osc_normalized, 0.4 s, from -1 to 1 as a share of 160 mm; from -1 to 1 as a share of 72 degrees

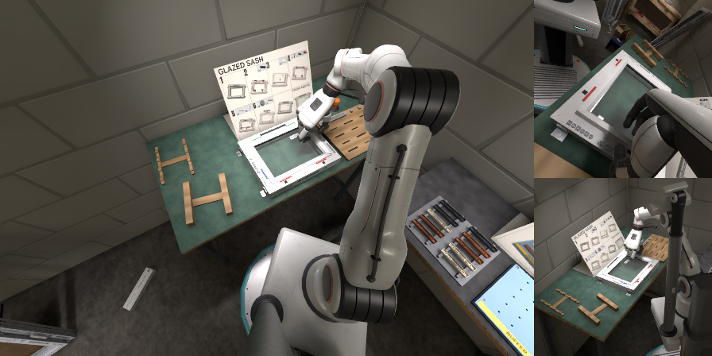R 605 166 50, 15 -13 -98, -73 65 -20, 22, tips 23 36 155, 24 96 156, 9 62 105, -14 57 94, -30 55 85. Base. Camera 4 178 698, 46 15 -87, 32 -95 0

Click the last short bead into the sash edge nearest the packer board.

[0.003, -0.002, -0.085, -0.003, -0.004, -0.001, 0.71, 0.002, 0.010, -0.006, 0.002, -0.002, -0.002, 0.001, -0.001, -0.004, -0.003, 0.000, 0.001, 0.002, -0.002, 0.002, 0.000, 0.000, 0.000]
